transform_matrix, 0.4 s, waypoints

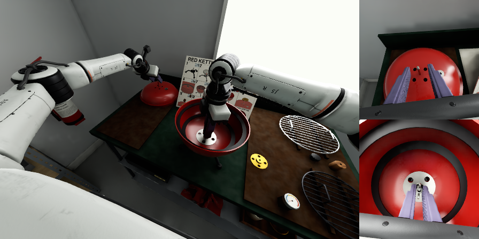R 465 21 115, 0 0 -100, -91 -42 0, 15. L 765 397 131, 69 3 -72, 4 -100 0, 43. Base. Camera 146 27 500, 66 23 -72, 33 -94 0
right matrix: 0.417 -0.909 0.000 0.465 -0.909 -0.417 0.001 0.021 -0.001 0.000 -1.000 0.115; gripper: 0.015
left matrix: 0.722 0.035 0.691 0.765 0.022 -0.999 0.028 0.397 0.691 -0.005 -0.723 0.131; gripper: 0.043
base: 0.000 0.000 0.000

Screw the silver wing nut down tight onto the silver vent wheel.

right matrix: 0.417 -0.909 0.005 0.466 -0.909 -0.417 0.001 0.021 0.001 -0.005 -1.000 0.115; gripper: 0.048
base: 0.000 0.000 -0.001
